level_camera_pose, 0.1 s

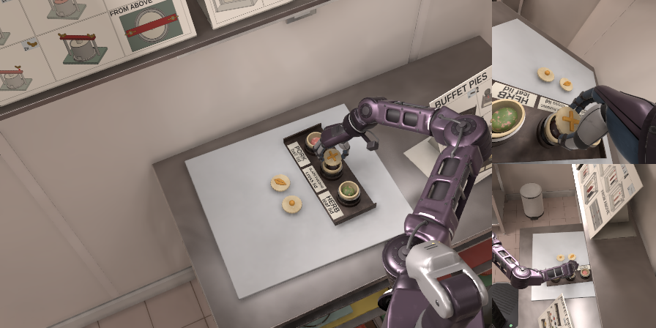R 122 1281 880, 0 100 0, -100 0 2, 44, tips 12 10 104, 20 67 105, 5 67 105, -8 35 50, -18 35 45. Base. Camera 1374, -7 83 56, 100 9 0
R531820470500600500400500502044t500500500i500500500m500500500r500500500l500500500 B500500500

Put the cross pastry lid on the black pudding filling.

R531822470500600500400500502029t500506500i500497499m500498500
